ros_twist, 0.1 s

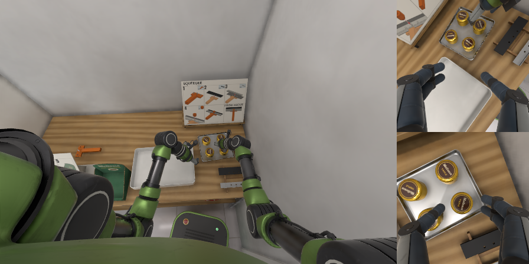R 586 -57 93, 37 -7 -93, -2 -100 6, 67, tips 0 -43 146, 12 41 147, -12 41 147. L 450 120 202, 45 -20 -87, -66 -73 -17, 67, tips 0 42 145, 12 -41 147, -12 -41 147. Base. Head 12 58. Camera 101 15 1002, 52 11 -85, 21 -98 0

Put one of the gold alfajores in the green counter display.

right_twist: {linear: {x: 0.002, y: -0.003, z: -0.054}, angular: {x: 0.00, y: 0.00, z: 0.00}}
right_gripper: {position: 0.067}
right_thumb: {thumb_x: 0.000, thumb_y: 0.000, thumb_z: 0.000}
right_index: {index_x: 0.000, index_y: 0.000, index_z: 0.000}
right_middle: {middle_x: 0.000, middle_y: 0.000, middle_z: 0.000}
left_twist: {linear: {x: 0.000, y: 0.000, z: 0.000}, angular: {x: 0.00, y: 0.00, z: 0.00}}
left_gripper: {position: 0.068}
left_thumb: {thumb_x: 0.000, thumb_y: 0.000, thumb_z: 0.000}
left_index: {index_x: 0.000, index_y: 0.000, index_z: 0.000}
left_middle: {middle_x: 0.000, middle_y: 0.000, middle_z: 0.000}
cmd_vel: {linear: {x: 0.000, y: 0.000}, angular: {z: 0.00}}
head: {pan: 0.00, tilt: 0.00}
